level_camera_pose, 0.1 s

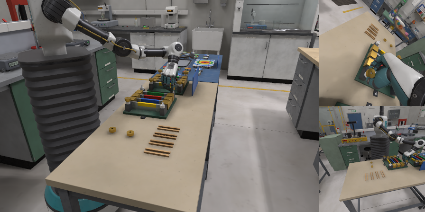R 67 449 1184, 0 100 -1, -33 -1 -94, 24, tips 15 27 124, 21 66 125, 4 65 125, -12 61 121, -28 63 109. Base. Camera 1381, -1 43 90, 100 1 0
R517612546500600499467499406024t500500500i500500500m500500500r500500500l500500500 B500500500

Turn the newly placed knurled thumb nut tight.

R517612546500600500467500405009t500503499i500498499m500499500
